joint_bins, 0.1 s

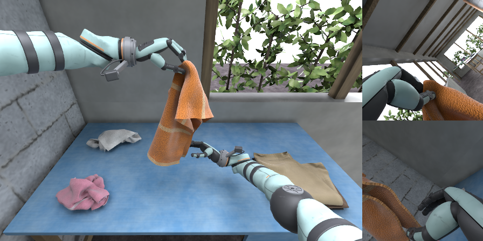R joints 64 16 -81 15 -6 93 128, 573 -34 1040, -43 86 26, 89 45 -1, 35, tips 13 16 104, 18 63 105, 4 63 105. L joints 117 54 -106 78 20 50 71, 538 -2 1355, 11 -74 -67, -10 66 -74, 0, tips 24 -37 103, 17 -48 106, 6 -41 102. Torso joints 340. Base. Head 0 32. Camera 106 1 1489, 83 0 -56, 0 -100 0

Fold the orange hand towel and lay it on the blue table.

127 134 130 144 131 117 129 110 128 128 128 128 128 128 128 128 128 128 128 128 128 128 128 128 0 128 128 128 128 128 128 128 128 128 127 128 128 128 128 128
